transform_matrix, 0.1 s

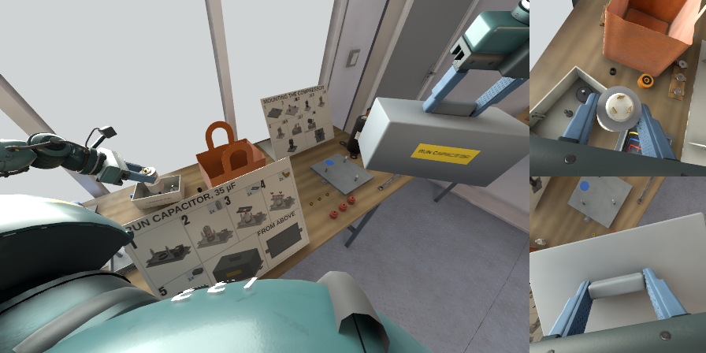R 512 -169 1293, 30 4 -95, 12 -99 0, 59. L 350 515 1037, 58 -28 -76, -44 -90 -1, 44. Base. Head 21 44. Camera 107 29 1419, 67 26 -70, 36 -93 0
right matrix: 0.947 0.122 0.297 0.512 0.116 -0.992 0.040 -0.169 0.300 -0.004 -0.954 1.293; gripper: 0.059
left matrix: 0.681 -0.441 0.584 0.350 -0.342 -0.897 -0.279 0.515 0.648 -0.010 -0.762 1.037; gripper: 0.044
base: 0.000 0.000 0.000
head: 0.365 0.768

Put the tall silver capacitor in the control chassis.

right matrix: 0.947 0.122 0.298 0.511 0.115 -0.992 0.042 -0.169 0.300 -0.005 -0.954 1.294; gripper: 0.050
left matrix: 0.695 -0.402 0.596 0.304 -0.312 -0.916 -0.254 0.509 0.648 -0.010 -0.762 1.038; gripper: 0.034
